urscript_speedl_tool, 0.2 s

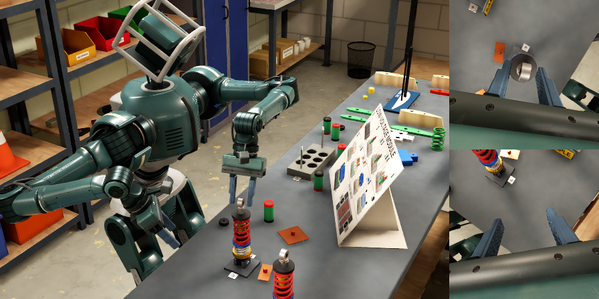R -162 861 1146, 53 84 12, 21 0 -98, 66. L 17 838 1260, -11 94 -33, -95 0 31, 38. Base. Camera 1067, -2 48 88, 100 3 0

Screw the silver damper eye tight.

speedl(in_tool([0.000, 0.000, 0.000, 0.00, 0.00, 0.00]), a=5) # right
rq_move(102) # right
speedl(in_tool([0.010, -0.001, -0.013, 0.01, -0.44, 0.00]), a=5) # left
rq_move(167) # left
set_base([0.000, 0.000, 0.00])
